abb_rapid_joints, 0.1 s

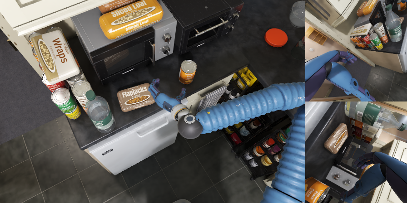R joints 126 53 -100 135 39 -81 15, 676 -227 1096, 68 -61 -42, 67 74 0, 95, tips 15 -13 141, 23 96 142, 6 96 142, -10 97 137. L joints 122 64 -71 87 101 -92 -1, 700 498 1266, 0 0 -100, -87 50 0, 116, tips 15 27 139, 23 -111 142, 6 -111 142, -10 -112 137. Torso joints 229. Camera 304 64 1977, 36 -20 -91, -48 -88 0
T_ROB_R: MoveAbsJ [126.4,53.4,-100.0,134.8,39.3,-81.3,15.4], vmax, fine, tool0;
T_ROB_R: g_MoveTo 94.7;
T_ROB_R: Set_thumb [14.8,-13.5,140.9];
T_ROB_R: Set_index [23.2,96.1,142.4];
T_ROB_R: Set_middle [6.1,96.5,142.0];
T_ROB_R: Set_ring [-10.4,97.3,137.2];
T_ROB_L: MoveAbsJ [121.9,64.0,-71.4,86.8,101.3,-92.3,-1.3], vmax, fine, tool0;
T_ROB_L: g_MoveTo 116.2;
T_ROB_L: Set_thumb [15.2,26.9,138.8];
T_ROB_L: Set_index [23.0,-110.9,142.2];
T_ROB_L: Set_middle [6.0,-110.8,142.1];
T_ROB_L: Set_ring [-10.5,-111.5,137.5];
Set_torso [228.9];

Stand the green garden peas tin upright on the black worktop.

T_ROB_R: MoveAbsJ [128.2,46.8,-98.8,134.7,42.9,-86.7,19.4], vmax, fine, tool0;
T_ROB_R: g_MoveTo 95.1;
T_ROB_R: Set_thumb [14.8,-14.2,141.6];
T_ROB_R: Set_index [23.2,95.7,142.4];
T_ROB_L: MoveAbsJ [121.9,64.0,-71.4,86.9,101.3,-92.2,-1.2], vmax, fine, tool0;
